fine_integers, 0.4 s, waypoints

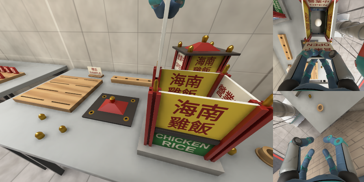R 273 -399 323, 0 0 -100, 8 -100 0, 37, tips 0 -25 123, 25 0 124, 0 25 123, -25 0 123. L 354 26 332, -1 0 -100, -68 -73 0, 6, tips 0 9 123, 9 0 123, 0 -10 123, -10 0 122. Base. Head 15 35. Camera 162 23 308, 79 21 -57, 26 -97 0
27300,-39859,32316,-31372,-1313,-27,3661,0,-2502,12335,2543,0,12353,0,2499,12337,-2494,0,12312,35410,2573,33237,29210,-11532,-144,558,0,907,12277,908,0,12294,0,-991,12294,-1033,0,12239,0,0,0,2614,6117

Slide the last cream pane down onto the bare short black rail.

27273,-39838,32333,-31374,-1314,-34,3681,0,-2552,12331,2601,0,12349,0,2468,12332,-2463,0,12308,35419,2717,32257,29097,-11691,-65,0,0,199,11921,-394,100,11580,0,340,11528,72,100,11636,11,0,0,2598,6117
